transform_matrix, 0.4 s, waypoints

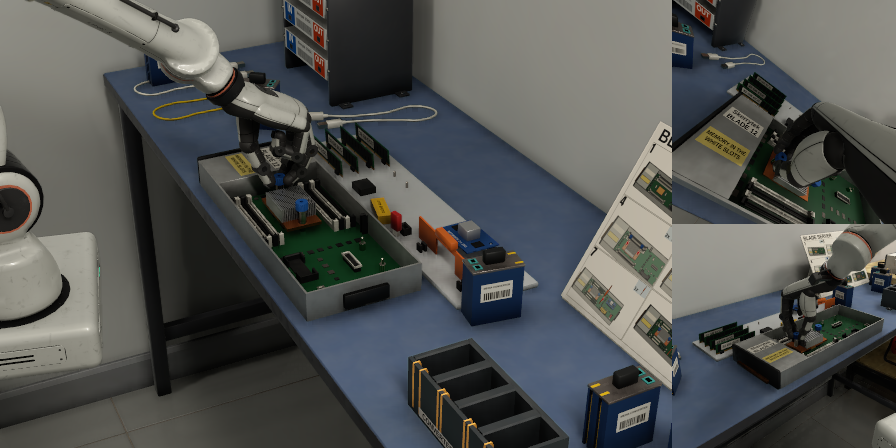R 495 178 948, 3 1 -100, 97 24 3, 9, tips 21 52 176, 33 82 178, 8 82 178, -15 61 80, -31 59 72. Base. Camera 286 -1494 1805, 16 86 -49, 98 -19 -2
matrix: -0.238 0.971 0.031 0.495 0.971 0.238 0.011 0.178 0.003 0.033 -0.999 0.948; gripper: 0.009; thumb: 0.021 0.052 0.176; index: 0.033 0.082 0.178; middle: 0.008 0.082 0.178; ring: -0.015 0.061 0.080; little: -0.031 0.059 0.072
base: 0.000 0.000 0.000

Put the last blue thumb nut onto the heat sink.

matrix: -0.238 0.971 0.031 0.495 0.971 0.237 0.011 0.178 0.003 0.033 -0.999 0.948; gripper: 0.016; thumb: 0.020 0.048 0.177; index: 0.033 0.086 0.178; middle: 0.008 0.086 0.178; ring: -0.015 0.061 0.079
